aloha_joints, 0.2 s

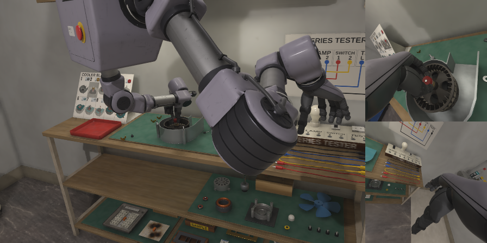R joints -24 56 140 26 -69 42, 380 -360 334, 0 0 -100, 100 0 0, 96, tips 15 -12 123, 26 105 124, 5 106 125, -16 106 122, -40 102 103. L joints 3 6 79 -31 -74 83, 435 419 102, 0 0 -100, -24 -97 0, 20, tips 16 -30 124, 22 -65 125, 5 -66 125, -11 -40 63, -27 -38 57. Torso joints 650. Base. Camera -295 -772 667, 50 78 -38, 82 -56 -8
[0.056, 0.113, 1.375, -0.534, -1.300, 1.440, 0.21, 0.016, -0.030, 0.124, 0.022, -0.065, 0.125, 0.005, -0.066, 0.125, -0.011, -0.040, 0.063, -0.027, -0.038, 0.057, -0.416, 0.975, 2.439, 0.449, -1.209, 0.740, 1.00, 0.015, -0.012, 0.123, 0.026, 0.105, 0.124, 0.005, 0.106, 0.125, -0.016, 0.106, 0.122, -0.040, 0.102, 0.103, 0.650, 0.000, 0.000, 0.000]

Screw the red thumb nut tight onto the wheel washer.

[-0.072, 0.198, 1.517, -0.336, -1.036, 1.007, 0.06, 0.017, -0.045, 0.120, 0.021, -0.057, 0.123, 0.005, -0.059, 0.122, -0.011, -0.040, 0.060, -0.027, -0.038, 0.055, -0.414, 0.969, 2.440, 0.446, -1.213, 0.735, 1.00, 0.015, -0.012, 0.123, 0.026, 0.105, 0.124, 0.005, 0.106, 0.125, -0.016, 0.106, 0.122, -0.040, 0.102, 0.103, 0.650, 0.000, 0.000, 0.000]
